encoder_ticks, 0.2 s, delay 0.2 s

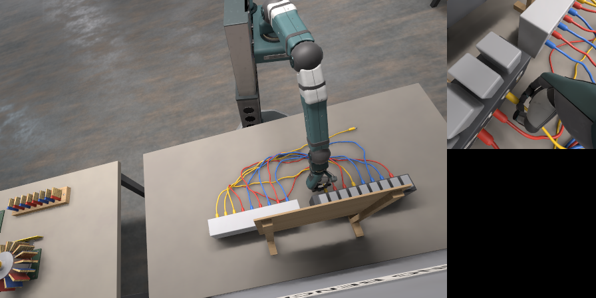R joints 77 74 72 20 96, 235 -614 861, 64 -11 -76, -76 -25 -60, 0, tips 18 38 107, 19 53 108, 7 45 63. Torso joints 817. Base. Camera 3 -947 2004, -18 43 -89, 98 3 -18
2924,2894,2865,2273,3135,0,18,38,107,19,53,108,7,45,63,817,0,0,2048

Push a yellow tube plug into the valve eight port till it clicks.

2924,2878,2899,2248,3135,0,20,58,93,23,35,95,6,45,62,817,0,0,2047
